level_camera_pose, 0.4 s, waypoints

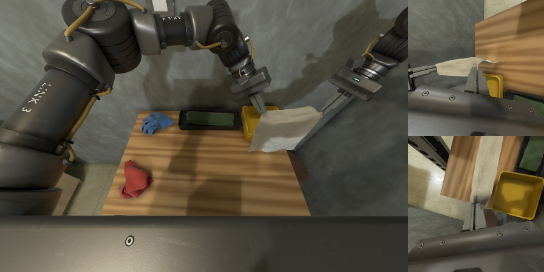R 406 334 337, -39 89 -23, -44 4 90, 2. L 195 333 343, 56 74 -38, -72 66 23, 2. Base. Head 0 55. Camera 603, 0 82 57, 100 0 0
R602584334461589477456504590002 L549583336556574462428566523002 B500500500 E500500

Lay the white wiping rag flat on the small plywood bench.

R602586336465590476445500583003 L548585337556574462428566523003
